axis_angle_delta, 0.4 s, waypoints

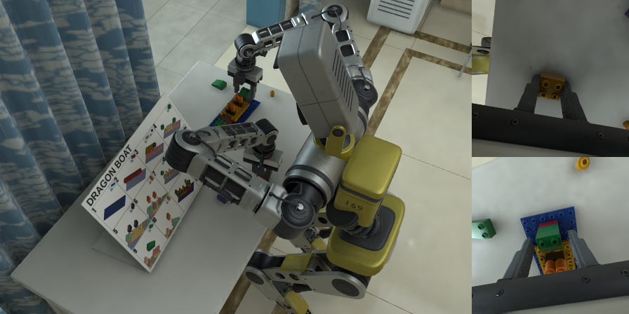R 442 -279 58, 1 -1 -100, -100 5 -1, 53. L 241 -18 14, 0 0 -100, 99 13 0, 31. Base. Camera -128 811 1274, 30 -54 -79, -88 -48 0

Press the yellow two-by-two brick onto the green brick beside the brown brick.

right position: -0.1 -0.1 3.2; rotation: 0.54 0.84 -0.05 0.5
left position: 3.5 -1.7 3.3; rotation: -0.04 0.01 -1.00 1.9; gripper: 2.1
base: 0.0 0.0 0.0
